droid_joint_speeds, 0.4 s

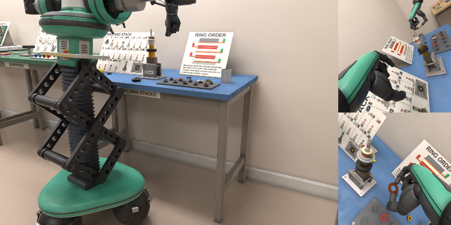R joints 109 75 -98 125 84 -55 30, 460 -180 995, -6 12 -99, 90 44 0, 14, tips 17 26 106, 18 67 108, 6 44 65, -10 43 57, -22 41 52. L joints -5 93 14 119 137 -41 -52, 455 216 1040, 21 -37 -91, -46 78 -42, 47, tips 15 -4 125, 15 -90 125, 7 -43 74, -10 -40 66, -22 -39 60. Torso joints 241. Base. Camera -790 -1147 1049, 76 58 -30, 61 -79 -1

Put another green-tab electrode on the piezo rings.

[0.05, -0.83, 0.22, -0.65, 0.87, -0.15, -1.06, 1.00, 0.000, 0.000, 0.000, 0.000, 0.000, 0.000, 0.000, 0.000, 0.000, 0.000, 0.000, 0.000, 0.000, 0.000, 0.000, -0.01, 0.00, -0.01, 0.00, 0.00, 0.01, -0.01, 0.50, 0.000, 0.000, 0.000, 0.000, 0.000, 0.000, 0.000, 0.000, 0.000, 0.000, 0.000, 0.000, 0.000, 0.000, 0.000, 0.003, 0.000, 0.000, 0.000]
